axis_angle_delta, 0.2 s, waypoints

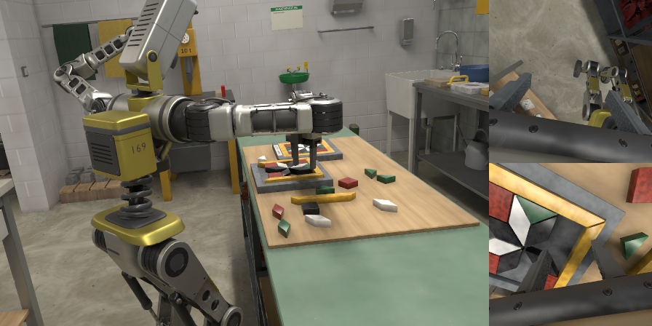R 417 -277 940, 0 0 -100, -12 -99 0, 60. L 281 339 1179, 0 0 -100, 0 -100 0, 110. Base. Camera -665 -974 1368, 71 63 -31, 64 -76 -8

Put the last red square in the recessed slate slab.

right position: 1.3 -4.7 0.0; rotation: 0.00 0.00 -1.00 3.8
left position: 0.0 0.0 0.0
base: 0.0 0.0 0.0
